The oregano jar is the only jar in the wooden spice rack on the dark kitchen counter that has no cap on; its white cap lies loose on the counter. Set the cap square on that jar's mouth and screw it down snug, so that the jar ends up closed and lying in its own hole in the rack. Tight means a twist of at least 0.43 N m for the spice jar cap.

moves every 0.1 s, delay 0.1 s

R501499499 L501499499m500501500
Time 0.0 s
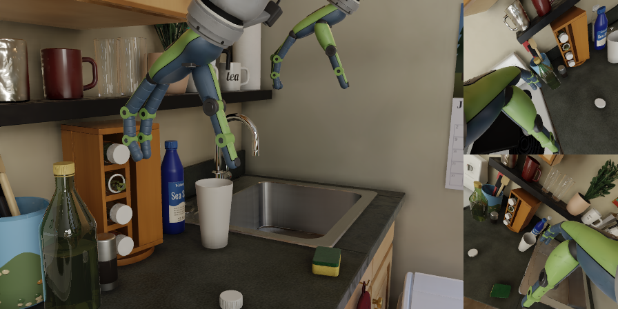C510 R537499469500600500413500550118t515472641i523610644m506610644e656446448 L482521384500600500587500450118t515527641i523390644m506390644e564447298

L503502503500502500500t500495502i500506500m500506500
L505505509500506500500t500489502i500512500m500512500
L510516524500513500500t500489502i500512500m500512500
L515528540500522500500t500491503i500512500m500512500
L520541552500528500500t500491501i500512500m500512500
L522550558500532500500t500491500i500512500m500512500
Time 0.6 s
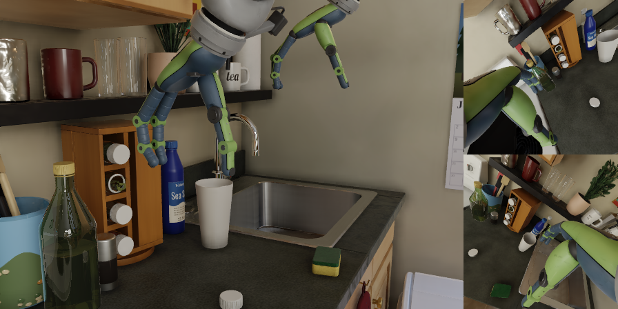C510 R537499469500600500413500550118t515472641i523610644m506610644e656446448 L485526392500600500578499438096t515516645i523405644m506405644e560448303

L523557558501533500500t500495498i500512500m500512500
L522562556501534500500t500498498i500512500m500512500
L520565551501535500500t500499498i500505500m500505500
L518567545501535500500t500493499i500505500m500505500
L514565536501532500500t500490501
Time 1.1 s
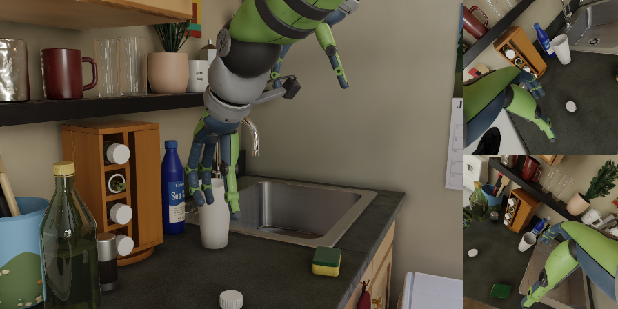C510 R537499469500600500413500550118t515472641i523610644m506610644e656446448 L493549414500600499543499410073t515509644i523421644m506421644e543455316

L511560527502528500500t500490502
L507550517502520500500t500490502
L505538509t500497501i500504499m500502499
L503525504t500489502i499509498m500505499
Lt500501500i500500499m500501500
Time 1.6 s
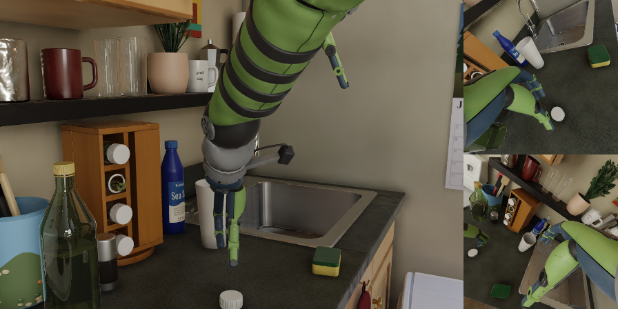C510 R537499469500600500413500550118t515472641i523610644m506610644e656446448 L497570423500600500514500401057t515497646i523425643m506424643e528467321

Lt500492501i500502500m500501500
Lt500502499i501494502m500497501
Li500497501
hold
hold
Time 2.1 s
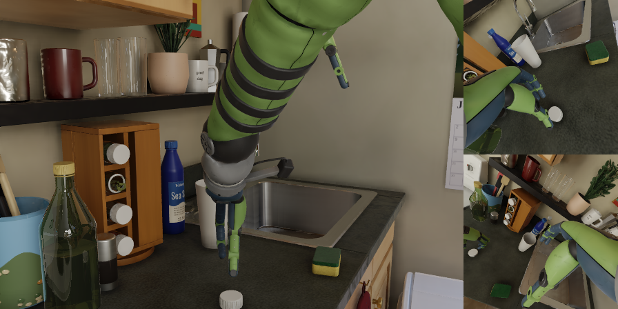C510 R537499469500600500413500550118t515472641i523610644m506610644e656446448 L497573423500600500513500401055t515494646i523424644m506424644e527468321

hold
hold
L502498499
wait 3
L501501499t500499500m500501500
L500507499t500498501i500501500
L500516499t500493501i500504499m500503499
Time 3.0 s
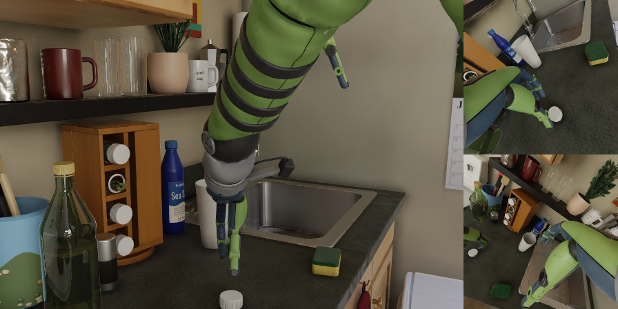C510 R537499469500600500413500550118t515472641i523610644m506610644e656446448 L497573423500600500514500401054t515494646i523424644m506425644e527468321

L500528499500501500500t500498500i500501500m500501500
L501537499t500495500i500503499m500502499
L501540499t500503499i500499500m500499500
L501536499i500499500
L501527499
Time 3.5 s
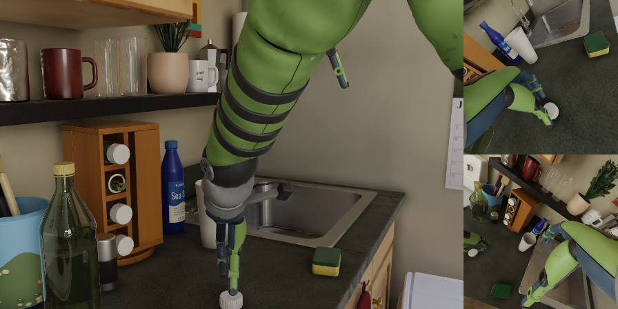C510 R537499469500600500413500550118t515472641i523610644m506610644e656446448 L497586423500600500513500401050t515491646i523426643m506426643e522473325

L501518499
L501510499
hold
hold
Lt500497500i500502500m500502500
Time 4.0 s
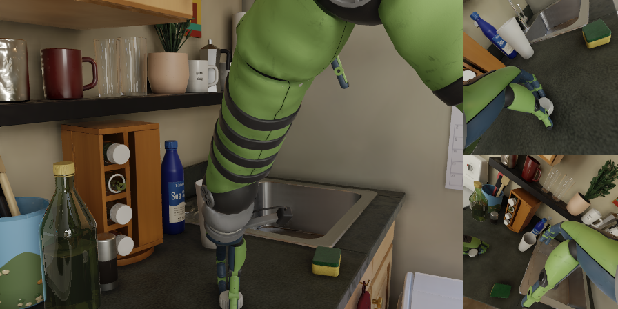C510 R537499469500600500413500550118t515472641i523610644m506610644e656446448 L497590423500600500513500401051t515491646i523426643m506425643e521475326

Lt500491500i500507500m500508500
Lt500488500i500511500m500511500
Lt500495500i500511500m500511500
Li500501500m500499500
Lt500494501i499502499m500500499
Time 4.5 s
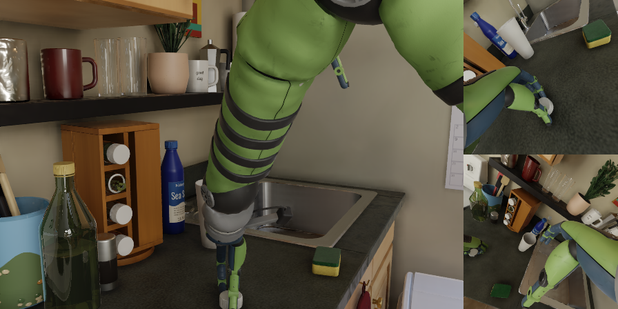C510 R537499469500600500413500550118t515472641i523610644m506610644e656446448 L497590423500600500513500401040t515486646i523431644m506431644e521475326

Lt500487501i499504498m500500498
Li499507498m500503498
Lt500487501i499508498m500505499
Lt501488501m500505499
hold
Li499509498
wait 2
R496501500500498501500t500505502i500495500m500494500 L500492500
R488504500500496503500t500511502i500489500m500489500 L499482501501500501500
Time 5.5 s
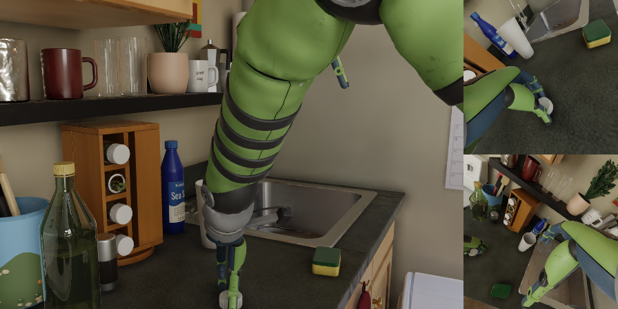C510 R537499469500600500413500550118t515472641i523610644m506610644e656446448 L497590423500600500513500401038t515484647i523430644m506431644e521475326

R474510500501492506500t500511502i500488500m500488500 L496468502507498507500
R462516500501488509500t500509503i500488500m500488500 L492457504514497514500
R453520500501485511500t500510501i500488500m500488500 L486451506520496518500
R449522500501483513500t500509500i500488500m500488500 L480450509525496519500
R447523500501482514500t500505498i500488500m500488500 L473454512528496516500
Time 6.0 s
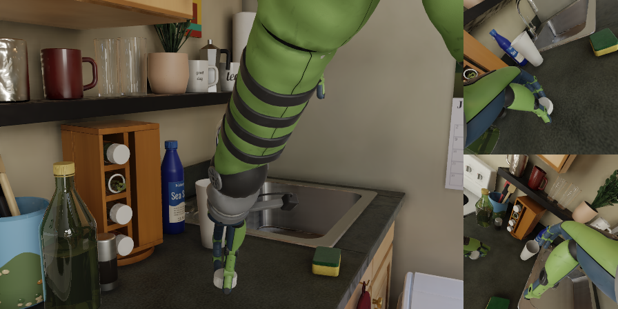C510 R525505469491600500408492538088t515489645i523591644m506591644e648447451 L493577425487598514515516402038t515483647i523430644m506431644e528467320

R446524500501482515500t500503499i500495500m500495500 L469458515531496513500e487511473
R447524500501481515500t500502498i500496500m500496500 L465463517532495509500e478521477
R448524500501480515500t500508499i500498500m500498500 L464467519533493505500e474528483
R450524500501479516500t500509501 L463472519533490502500e472531491
R451524500501479516500t500506501i500494499m500496499 L464476520532487499500e472533499
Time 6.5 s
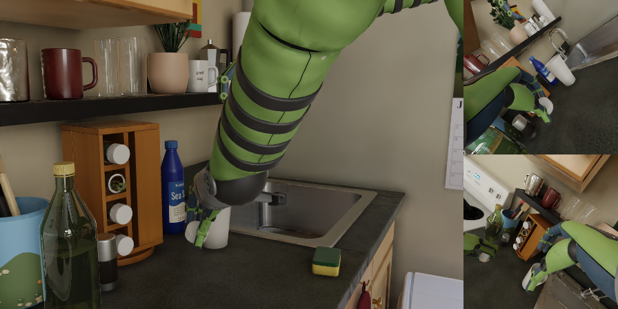C510 R501515469472596497404473510071t515496644i523582644m506582644e634453459 L478560435471580553518559421038t515483647i523430644m506431644e521473312

R454523500501480516500t500501500i500499500m500499500 L466480519531484497500
R457522500501480516500t500502501i500499500 L468484519529482495500t502489500
R460521499500480516500t500502500i500503500 L470487518528480494500
R463520499500479516500i500502500m500501500 L473490518527479493500
R465519499500479516500 L476492517526478493500
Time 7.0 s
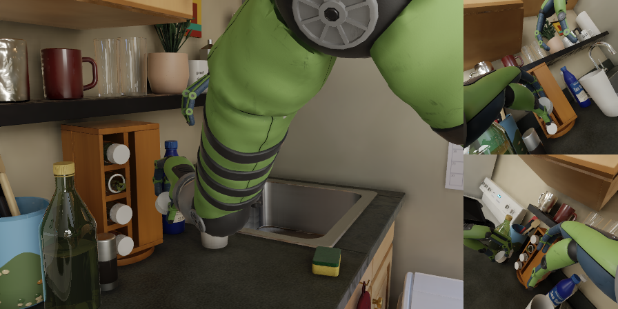C510 R484523468457590489411456486066t515500645i523580644m506581644e623471481 L466553443462560571535580451038t516484647i523430644m506431644e513485317

R468518499500479517500 L478493517525477493500
R471518499500480517500 L480495516525477494500
R473518499500480516500 L481496516524476494500
R475518498501480516500 L483498515524476495500
R478517497501480515500 L485498515524477495500
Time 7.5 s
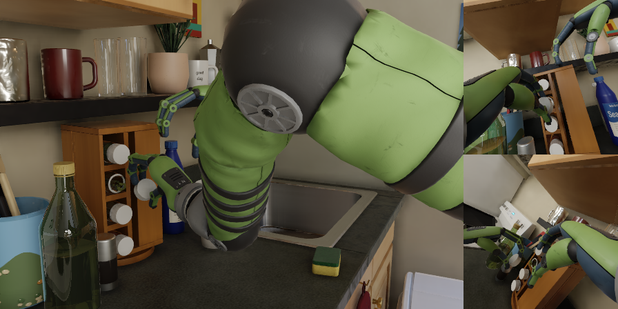C510 R471530467444580476429440463065t515501645i523581644m506581644e612503498 L457549450445540573552585493038t516483647i523430644m506431644e506498329

R481516497501481515500 L487500513522479496500
R485514497500483513500 L490500512518482497500
R488513496500488509500 L491500510512488499500
R491510495500493506500 L491499509507493500500
R494507495 L493499505
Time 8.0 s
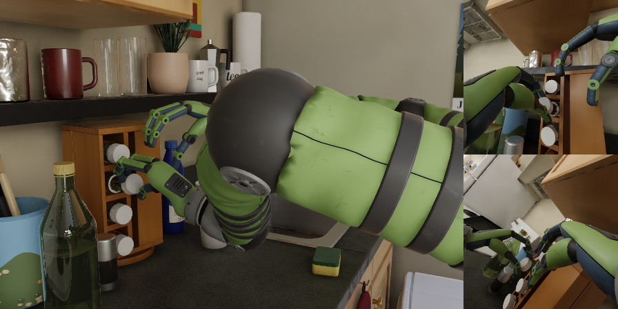C510 R463536466438570464450430449065t515501645i523581644m506581644e602525500 L451549455430526566554580526038t516483647i523430644m506431644e505510342

L496499503
R499501498500499500500
hold
hold
hold
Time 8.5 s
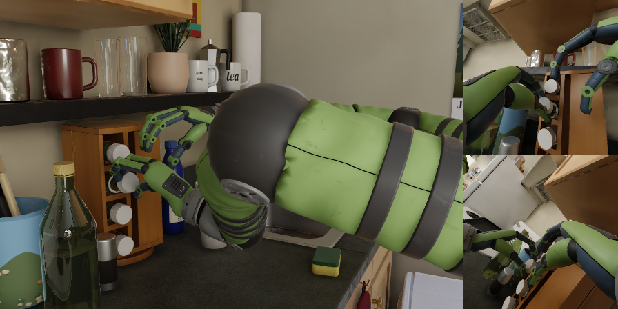C510 R462537465438569463453429448065t515501645i523581644m506581644e601526499 L449549456429524566553580529038t516483647i523430644m506431644e505511343

L500500500t501486501i499510497m500505498
L499501502t501481501i498513496m500507498
L497501504t501480501
L496501505i498515496m500508498
L496500504
L496500503
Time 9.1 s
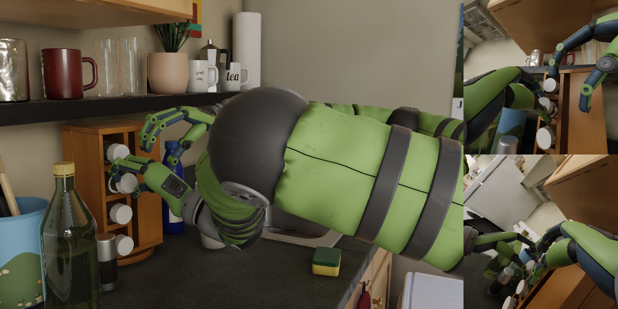C510 R462537465438569463453429448065t515501645i523581644m506581644e601526499 L448549457429524566553580529037t515482647i523430644m506431644e505512344

L498500502t502481500m500508497
L499501501
L500502500501500501500
L500503500502500503500
L500504500505500506500
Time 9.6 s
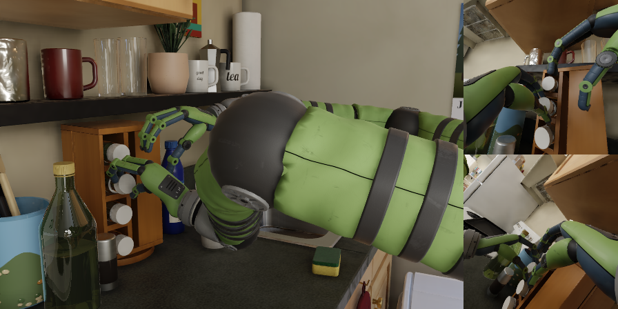C510 R462537465438569463453429448065t515501645i523581644m506581644e601526499 L447550458428524566553580529037t516482647i523431644m506431644e505514345

L499505501508500510500
L499506501510500512500e498529513
L498505502511500512500e499530514
L498504502509500510500e499528512
L497502503507500508500e501521512
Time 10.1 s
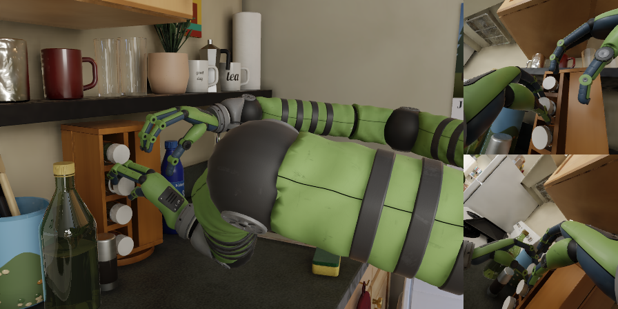C510 R462537465438569463453429448065t515501645i523581644m506581644e601526499 L446551459426507567543582538037t516482647i523430644m506431644e504523350

L495500504
L494499505
L495500504
L497502501500500501500
L500503500495500505500
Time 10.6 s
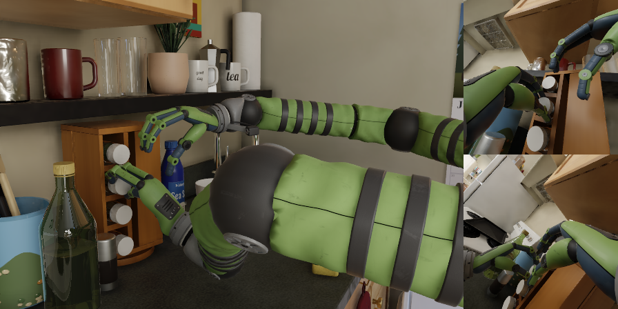C510 R462537465438569463453429448065t515501645i523581644m506581644e601526499 L444551461426500567538583542037t516482647i523430644m506431644e505526353

L500502499488500511500
L500501499478500519500
L499501498470500526500
L499500498467500528500
L499500497469500527500
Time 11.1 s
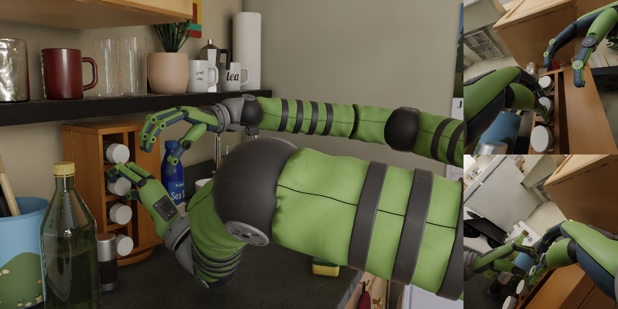C510 R462537465438569463453429448065t515501645i523581644m506581644e601526499 L444552461426500567519596522037t516482647i523430644m506431644e506521353

L501499497477500519500t500481500
L504498495
L509497491
L515497486
L521497480
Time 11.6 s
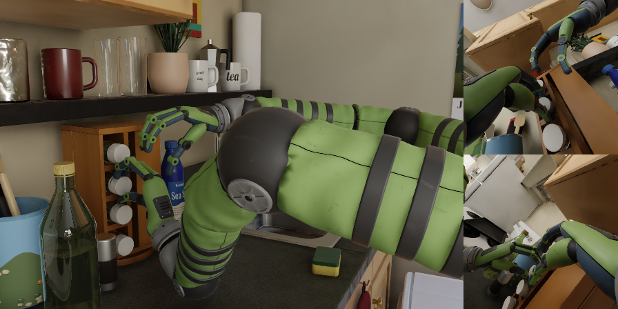C510 R462537465438569463453429448065t515501645i523581644m506581644e601526499 L445552459426500567499600499037t515482647i523430644m506431644e507515352

L525498477
L525498477
L523498479
L518499484
L513499488
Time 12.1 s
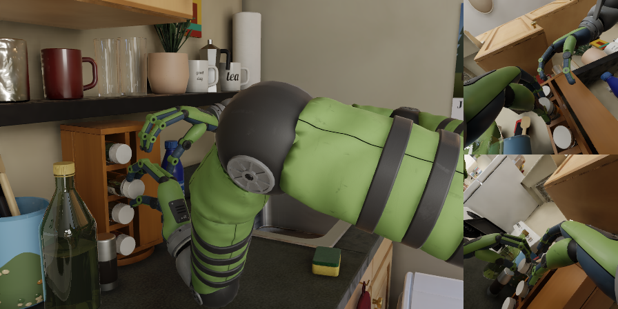C510 R462537465438569463453429448065t515501645i523581644m506581644e601526499 L454551451426501567499600498037t515482647i523431644m506431644e507509347

L508499493
hold
hold
hold
L501498499
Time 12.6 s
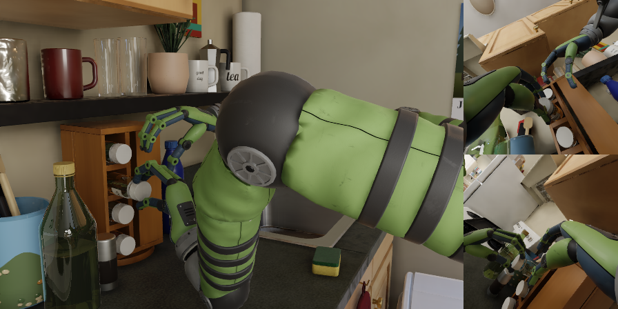C510 R462537465438569463453429448065t515501645i523581644m506581644e601526499 L456552449426501567499600498037t515483647i523431644m506431644e507508346

hold
R499501497
R494506494
R487514490
R479523485
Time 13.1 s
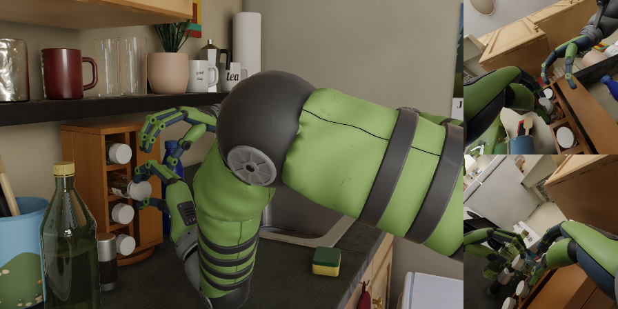C510 R461538464438569463453429448065t515501645i523581644m506581644e599527498 L456551449426501567499600498037t515483647i523431644m506431644e507508346

R474529482
R473532481
R476529484t499503500i500496500m500496500
R482524488t500506502m500498500
R489517492t500501500i500499500m500499500
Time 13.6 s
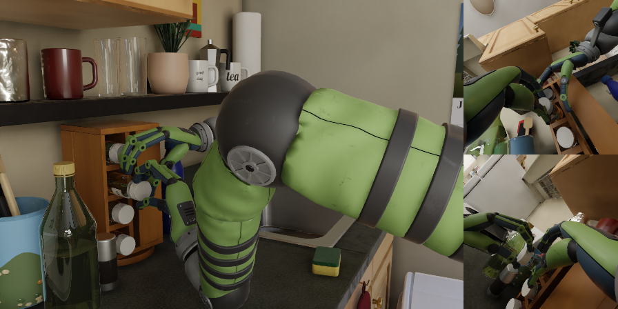C510 R451549459438569462453429448062t515503645i523580644m506580644e590535492 L456551449426501567499600498037t515483647i523431644m506431644e507508346

Rt500504501i500498500m500499500
Rt500499499i500499500
Rm500498500
Rt500502500i500496500m500496500
Rt500509501i500491500m500499500
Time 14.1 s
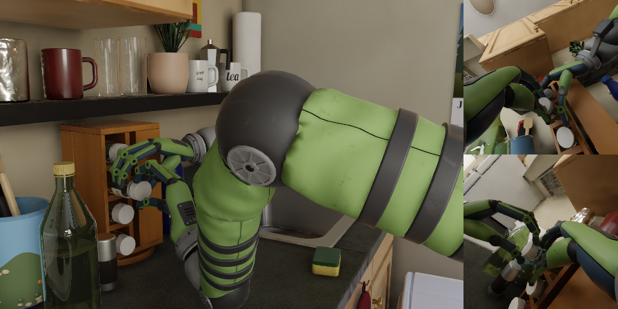C510 R449552457438569463453429448057t515505646i523577644m506578644e588536491 L456551449426501567499600498037t515483647i523431644m506431644e507508346

Rt500512501i500488500m500501500
Rt500512501i500501500m500501500
Rt500508501i499494498m500495499
Rt501521502i498484495m500490498
Rt502535499i497473491m500485496
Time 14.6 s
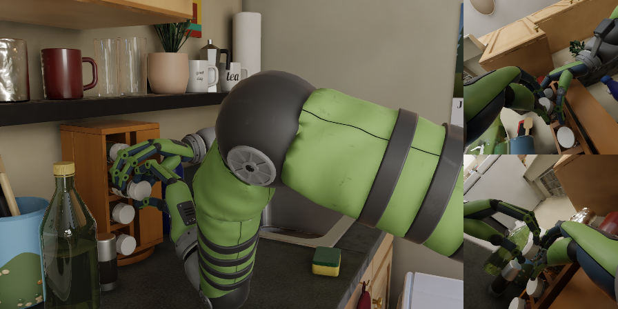C510 R449553457438569463453429448044t515516647i523573644m506577644e588536491 L456551449426501567499600498037t515483647i523431644m506431644e507508346

Rt502539497i497473491m500484495 L501499499500500501500
hold
Rt502535496m500483496 Lt502480500m500507498
Rt503535496i497473491m500482495
hold
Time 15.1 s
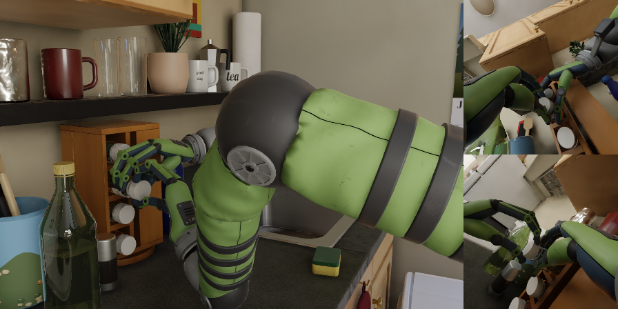C510 R449553457438569463453429448036t514523649i524572644m506577644e588536491 L456551449426500567498600498036t515482647i523430644m506431644e507508346

hold
hold
hold
hold
hold
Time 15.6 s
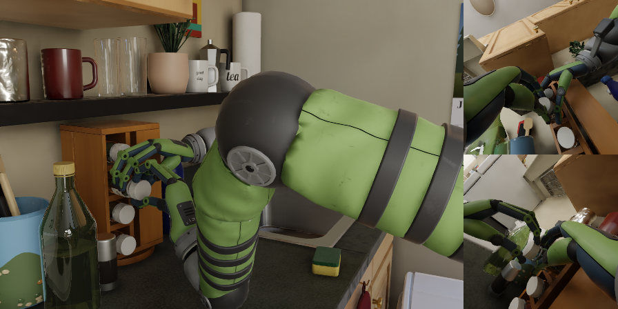C510 R449553457438569463453429448036t514523649i524572644m506577644e588536491 L456551449426500567498600498036t515482647i523430644m506431644e507508346

hold
L501499499491500508500t502476500i498518494m500509497
L501499498480500517500t503463497i497525491m500513495e505485499
L500498498467500529500t503460497i497526490m500514495
L500498497458500538500t503460496i497527490m500515495
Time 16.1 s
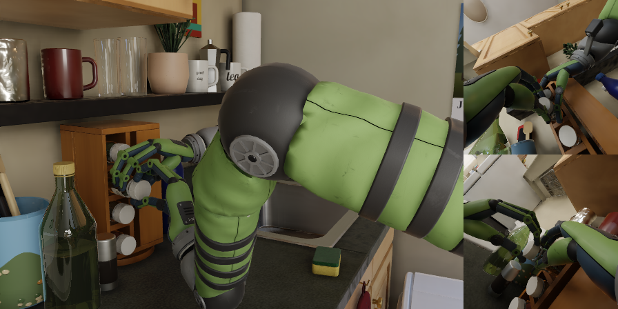C510 R449552457438569463453429448036t514523649i524572644m506577644e588536491 L456551449426500567485597483035t515480647i522430644m505431644e508504346

L500497497452500543500
L500496497449500545500
L500496498448500546500
L500495498447500546500
L500495499447500546500
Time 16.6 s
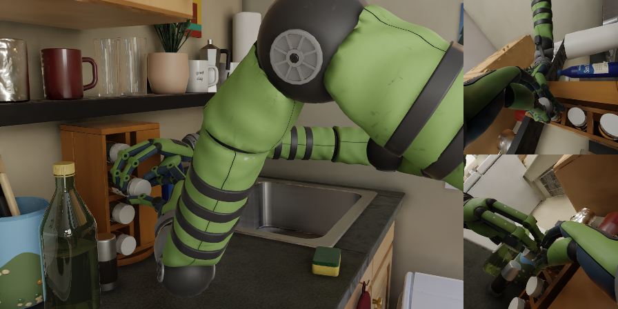C510 R449552458438569463453429448036t514523649i524572644m506577644e588536491 L455550449426499567439543433035t515480647i522431644m505431644e519486347

L501495499448500545500
L501495499452500542500
L502496499458500536500t503470499i499521493m501511496
L502497499471500525500t501490500i500507498m500504498
Lt500501500i500499500m500499500
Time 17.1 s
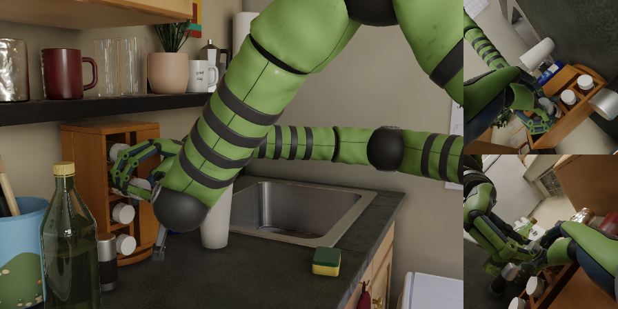C510 R449552457438569463453429448036t514523649i524572644m506576644e588536491 L455549449426499567438464430035t515481647i523431644m506431645e534471350

L501500499493500505500t500501500i499498500
L501500500t500501500i499498500m500498500
Lt500501500i499498500m500498500
Lt500506500i500495500m500494500
Lt501510499m500495499
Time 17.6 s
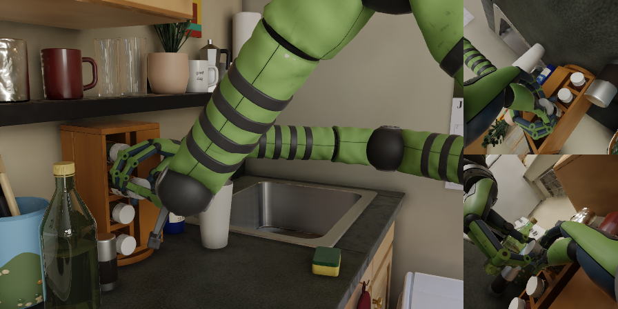C510 R449552457438569463453429448036t514523649i524572644m506577645e588536491 L455549449426500567439457433047t514487647i522426644m505426645e535470351

Lt501509499i501499500m501498499
Lt500504499
L501499499501500499500
L501500499509500492500t500499500m500501500
L501500499518500483500
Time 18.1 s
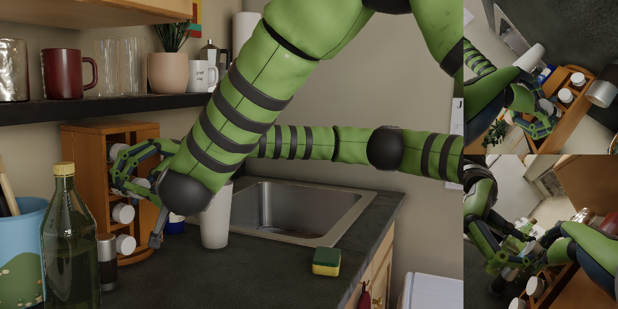C510 R449552457438569463453429448036t514523649i524572644m506577645e588536491 L455549449426500567439459432053t515493646i523426644m506425644e535470351

L500502500531500473500
L500502500540500465500
L500502500546500460500e460542494
L501501500549500457500
L501500500551500456500
